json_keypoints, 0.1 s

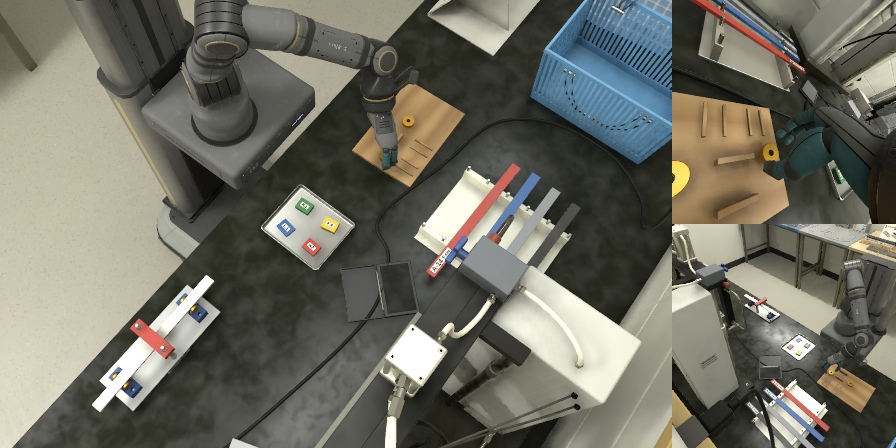R 413 123 -7, 0 0 -100, 71 -70 0, 35, tips 13 16 104, 20 63 105, 5 63 105. Base. Camera 726 -457 1222, -23 29 -93, 79 61 0
{"arm": {"points": [413.7, 122.3, 112.9, 393.8, 141.7, -7.0, 432.9, 103.4, -7.2], "thumb": [12.7, 15.7, 104.3], "index": [20.1, 63.0, 105.2], "middle": [5.3, 63.4, 104.9]}, "base": [0.0, 0.0, 0.000]}

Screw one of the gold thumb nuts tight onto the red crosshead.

{"arm": {"points": [413.7, 123.3, 99.2, 393.8, 142.9, -20.7, 433.3, 104.4, -20.9], "thumb": [12.8, 15.2, 104.4], "index": [20.1, 63.2, 105.3], "middle": [5.3, 62.8, 105.1]}}
